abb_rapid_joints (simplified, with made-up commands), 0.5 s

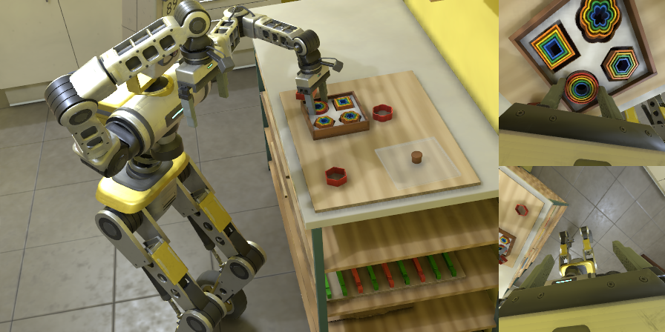R joints 161 28 -115 87 -31 107 -126, 315 -132 417, 0 0 -100, 0 -100 0, 110. L joints 106 113 -105 129 -96 86 13, 267 437 49, 13 -1 -99, -7 -100 0, 59. Torso joints 335. Base. Camera 1130 -1105 1247, -47 63 -62, 85 52 -11
T_ROB_R: MoveAbsJ [160.6,27.6,-115.4,86.7,-30.7,107.4,-125.8], v10, fine, tool0;
T_ROB_R: g_MoveTo 110.0;
T_ROB_L: MoveAbsJ [105.8,112.5,-104.6,129.2,-96.5,86.3,13.1], v10, fine, tool0;
T_ROB_L: g_MoveTo 59.1;
Set_torso [335.3];
Set_base [0.0,0.0,0.0];

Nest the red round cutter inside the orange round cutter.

T_ROB_L: MoveAbsJ [106.0,112.5,-103.7,129.3,-95.9,87.2,13.2], v10, fine, tool0;
T_ROB_L: g_MoveTo 64.1;
